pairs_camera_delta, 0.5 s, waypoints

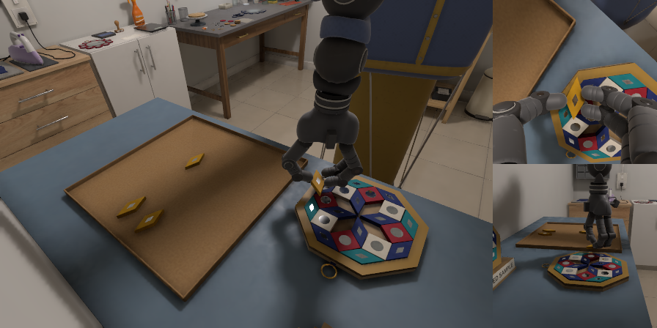R 157 35 582, 4 77 64, 100 2 -9, 20, tips 0 -23 159, 15 19 160, -15 20 161. Camera 461, -5 -76 -64

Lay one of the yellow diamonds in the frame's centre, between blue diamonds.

position x=+58 y=+43 z=-56 rotation rx=-1.0 ry=-17.4 rz=-14.8 grip=-15 thumb thumb_x=+0 thumb_y=+4 thumb_z=-2 index index_x=+0 index_y=-2 index_z=-1 middle middle_x=+0 middle_y=-5 middle_z=-2
